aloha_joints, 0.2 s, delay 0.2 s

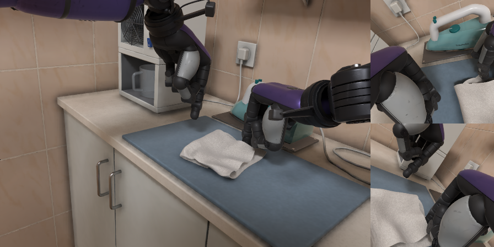R joints -57 124 43 104 18 -16 96, 915 -387 872, 36 21 -91, 88 26 41, 0, tips 37 77 141, 30 87 218, 11 76 130, -17 70 116, -39 68 105. L joints 101 -16 -92 29 -93 61 -151, 969 -232 925, -14 -9 -99, -93 36 10, 0, tips 36 -77 140, 30 -84 218, 11 -76 130, -18 -70 116, -39 -68 105. Torso joints 342. Camera 169 -255 1204, 93 5 -37, 8 -99 7
[1.769, -0.287, -1.601, 0.510, -1.626, 1.062, -2.628, 0.00, 0.036, -0.077, 0.140, 0.030, -0.084, 0.218, 0.011, -0.076, 0.130, -0.018, -0.070, 0.116, -0.039, -0.068, 0.105, -0.990, 2.167, 0.748, 1.821, 0.317, -0.288, 1.670, 0.00, 0.037, 0.077, 0.141, 0.030, 0.087, 0.218, 0.011, 0.076, 0.130, -0.017, 0.070, 0.116, -0.039, 0.068, 0.105, 0.342]

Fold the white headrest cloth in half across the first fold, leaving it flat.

[1.769, -0.288, -1.602, 0.508, -1.627, 1.062, -2.628, 0.00, 0.036, -0.077, 0.140, 0.030, -0.084, 0.218, 0.011, -0.076, 0.130, -0.018, -0.070, 0.116, -0.039, -0.068, 0.105, -0.963, 2.121, 0.716, 1.845, 0.317, -0.268, 1.647, 0.00, 0.037, 0.077, 0.140, 0.031, 0.076, 0.215, 0.011, 0.076, 0.130, -0.017, 0.070, 0.116, -0.039, 0.067, 0.104, 0.342]
